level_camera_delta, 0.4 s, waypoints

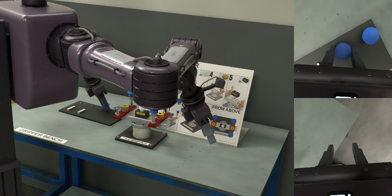R 201 531 1133, 42 91 8, 19 0 -98, 43. L -163 681 1730, 37 91 17, 43 0 -91, 36. Base. Camera 714, 1 35 94, 100 -3 0

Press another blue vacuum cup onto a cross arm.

R500500500 L500477500500503500464 B500500500
